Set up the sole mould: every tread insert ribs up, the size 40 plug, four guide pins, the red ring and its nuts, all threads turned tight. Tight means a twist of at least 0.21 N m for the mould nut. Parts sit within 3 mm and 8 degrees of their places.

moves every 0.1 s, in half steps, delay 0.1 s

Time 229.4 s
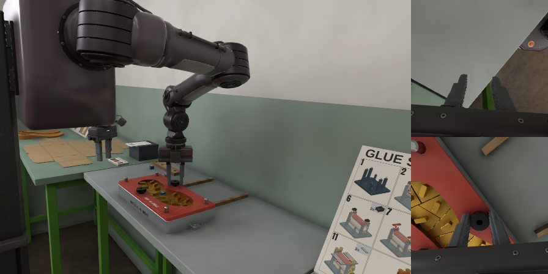C510 R476586491500600500600500510031e512489433 L401579535501600500462500408038e333484523

hold
R498490497
R499480496
R506474488
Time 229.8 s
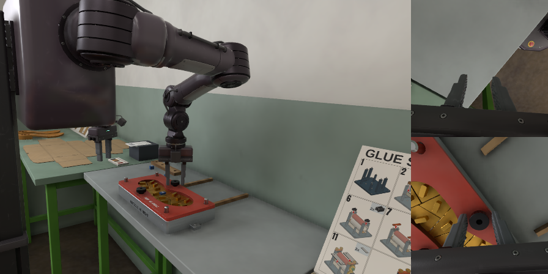C510 R476586491500600500600500509038e512489433 L401579535501600500462500408038e333484523

R513474477e516470485
R523476459e524460476
R535480441e535466457
R546484423
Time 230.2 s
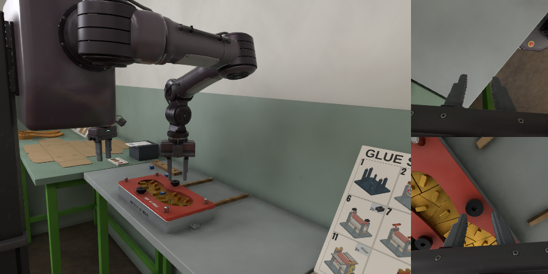C510 R479580486500600500600500509038e516483429 L401579535501600500462500408038e333484523

R553488412
R556492407
R556494407e538482406
R556496407
